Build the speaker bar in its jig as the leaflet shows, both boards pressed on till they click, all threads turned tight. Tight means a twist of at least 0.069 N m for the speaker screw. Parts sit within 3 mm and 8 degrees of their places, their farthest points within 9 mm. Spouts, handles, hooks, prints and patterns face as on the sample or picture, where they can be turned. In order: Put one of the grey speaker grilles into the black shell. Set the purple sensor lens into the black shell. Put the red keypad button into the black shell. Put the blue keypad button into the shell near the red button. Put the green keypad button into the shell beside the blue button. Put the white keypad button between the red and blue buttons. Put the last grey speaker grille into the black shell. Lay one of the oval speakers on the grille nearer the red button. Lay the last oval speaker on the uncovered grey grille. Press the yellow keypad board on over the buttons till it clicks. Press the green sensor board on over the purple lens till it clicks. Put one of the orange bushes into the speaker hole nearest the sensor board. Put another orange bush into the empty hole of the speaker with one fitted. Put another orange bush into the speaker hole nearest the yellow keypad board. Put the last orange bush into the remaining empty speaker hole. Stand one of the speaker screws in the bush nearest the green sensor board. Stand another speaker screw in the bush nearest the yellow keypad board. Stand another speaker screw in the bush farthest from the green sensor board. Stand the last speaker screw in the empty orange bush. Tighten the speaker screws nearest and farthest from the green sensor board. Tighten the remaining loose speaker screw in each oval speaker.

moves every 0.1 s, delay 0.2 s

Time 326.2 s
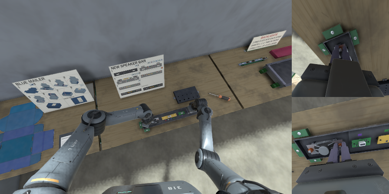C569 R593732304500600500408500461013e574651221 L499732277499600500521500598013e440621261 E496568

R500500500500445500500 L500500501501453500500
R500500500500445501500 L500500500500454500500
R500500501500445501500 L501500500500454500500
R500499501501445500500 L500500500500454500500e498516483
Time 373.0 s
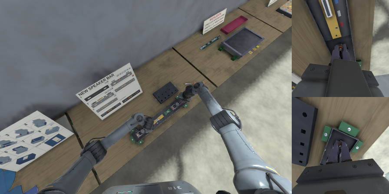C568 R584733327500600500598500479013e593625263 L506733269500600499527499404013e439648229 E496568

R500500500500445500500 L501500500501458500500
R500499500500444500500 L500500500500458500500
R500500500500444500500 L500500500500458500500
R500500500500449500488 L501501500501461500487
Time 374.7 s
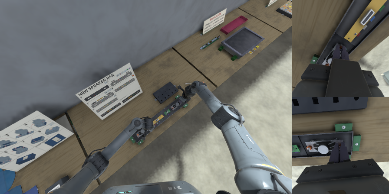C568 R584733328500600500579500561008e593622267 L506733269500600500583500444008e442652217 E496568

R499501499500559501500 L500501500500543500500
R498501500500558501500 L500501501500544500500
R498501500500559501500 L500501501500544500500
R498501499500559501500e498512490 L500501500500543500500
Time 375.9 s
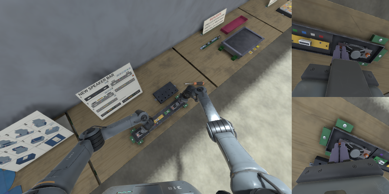C568 R582731333500600500458500409007e588633260 L504732274500600500419500441008e436638250 E496568

R500501499500559500500 L500501501500543500500
R500501499500559500500 L500501501500543500500
R499501499500559500500 L500501501500543500500
R499501499499559500500 L500501501500543500500
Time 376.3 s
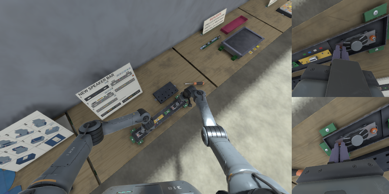C568 R582731333500600500407500464008e583639254 L504732274500600500400500493008e437633257 E496568

R499502499500559501500 L500502501500543500500
R499502499500559500500 L500502501500543500500
R498502499500559500500 L500502501500543500500
R499502499500559500500 L500502500500543500500
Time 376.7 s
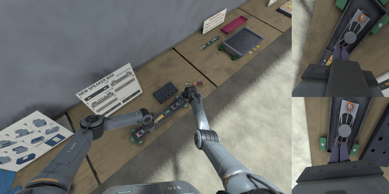C568 R582732333500600500420500560007e575643250 L504732274500600500420500560008e439627263 E496568

R499502499500559500500 L500502500500543500500
R499502499500555500510 L500502500500540500510
R499502499500534500506 L500502500500525500505
R500502498500512500500 L499502500500510500500
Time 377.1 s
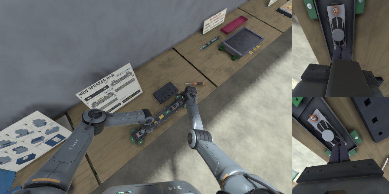C568 R582731333500600500485500599007e567644250 L504732274500600500464500593008e442621268 E496568

hold
hold
L500500500500500500500
L500500500
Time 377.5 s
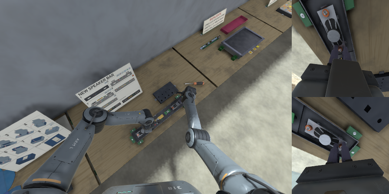C568 R581732333500600500515500599014e565643251 L504732274500600500486500599014e443619270 E496568

R500501500
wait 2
R500500500500491500500 L500499500500478500500
R500499500500482500500 L500498500500455500500
R500499500500479500500 L500498500500447500500
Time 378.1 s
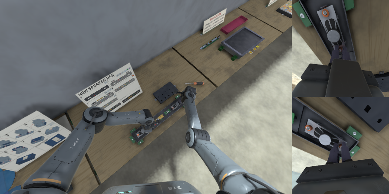C568 R581732333500600500513500599013e565643251 L504732274500600500481500598014e443619270 E496568

R500499501500479500500 L499500500500447500500
R500500501500483500500 L500500500500457500500
L500500500500479500500
hold
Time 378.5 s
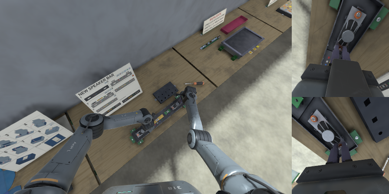C568 R581731333500600500486500599013e567644250 L504731274500600500423500564013e439626264 E496568

hold
R500500500500489500500 L500500500500475500500
R500499500500479500500 L500500500500450500500
R501499499500475500500 L499501499500443500500
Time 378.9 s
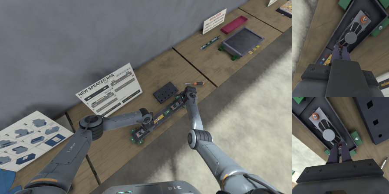C568 R581731333500600500477500597013e567644250 L504731274500600500410500544013e438627263 E496568

R500500500500475500500 L500500499500442500500
R501500501500475500500 L501500500500442500500
R500500501500475501500 L500500500500442501500
R500500500500475501500 L500500500500442500500
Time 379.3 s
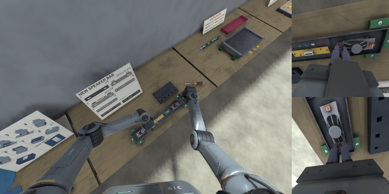C568 R582731333501600500447500585013e570644249 L504731274500600500405500469013e436634255 E496568

R500500500500475500500 L500501499500442500500
R500500499500475500500 L500501500500441500500
R500500500500476500500 L501500500500442500500
R501500500500476500500 L501500500500442500500
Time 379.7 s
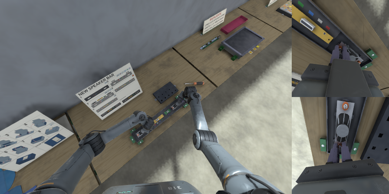C568 R581731333500600500416500554013e574643249 L504731274500600500475500403013e436642244 E496568

R500500500500475500500 L501500500500442500500
R500500500500475500500 L500500500500442501500
R500500500500476500500 L500500500501442501500
R500500501500475500500 L501500500501442500500
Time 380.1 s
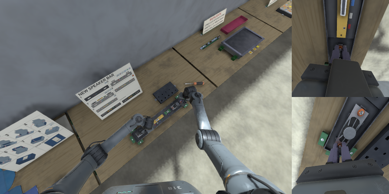C568 R582731333500600500402500519013e577642250 L504731274500600499560499420013e438648231 E496568

R500501501500477501487 L500501500501447500487
R501500500500486501500 L500501500500467500500
R500500500
L500500501501499500500
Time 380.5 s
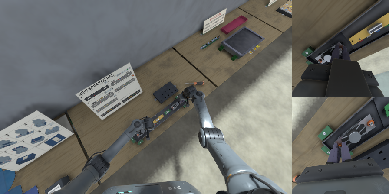C568 R582731333500600500401500484013e580641252 L504732274500600500599500488013e441652218 E496568

hold
R499500500
hold
hold
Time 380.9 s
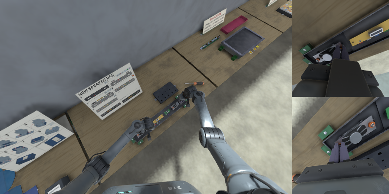C568 R582731333500600500402500482007e581640252 L504732274500600500600500493008e441652217 E496568

R499500500500508500500 L500500501500523500500
R499500500500517500500 L500500501500546500500
R499500500500520500500 L500500501500554500500e493493527
R499500500500520500500 L501500501500554500500
R499500500500521500500 L501500501500554500500
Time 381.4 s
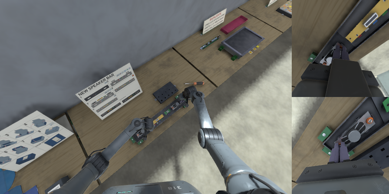C568 R582731333500600500400500498007e579641252 L504732274500600500587500451008e440651221 E496568

R499500500500521501500 L501500500500555499500
R499500500500521501500 L501500500500555499500
R499500500500521500500 L500500500500555500500
R499500500500521500500 L500500500500554500500
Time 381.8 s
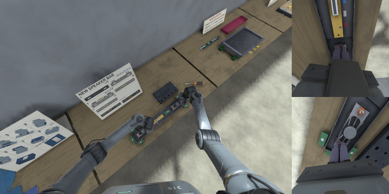C568 R582731333500600500404500528007e577642250 L504732274500600500525500403008e437647233 E496568

R499500500500521501500 L500500500500554500500
R499500500500520501500 L499500500500554500500
R499500500500520500500 L499500500500554500500
R499500499500521500500 L499500500500553500500
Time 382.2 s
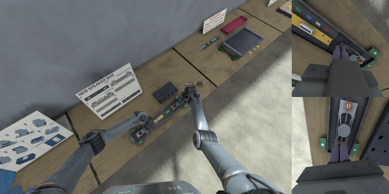C568 R582731333500600500417500556007e574643249 L504732274500600500446500416008e436641245 E496568

R499500499500521500500 L499500500500553500500
R499500500500520500500 L499500500500553500500
R499500500500520500500 L500500500500554500500
R499500500500520500500 L500500501500554500500
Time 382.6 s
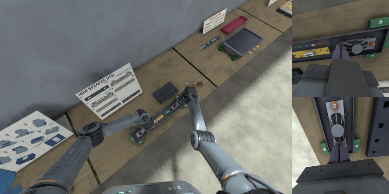C568 R582731333500600500438500578007e571644249 L504732274500600500402500481008e436634255 E496568

R500500500500520500500 L500500501500554500500
R500500500500520500500 L500500501500553500500
R500500500500520500500 L500500500500553500500
R500500500500520500500 L500500500501553500500
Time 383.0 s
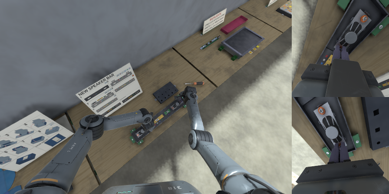C568 R582731333500600500464500593008e568644249 L504732274500600500419500558008e439627263 E496568

R500500500500519500510 L500500500501550500510
R500500500500512500506 L500500501500531500505
L500500501500511500500
hold
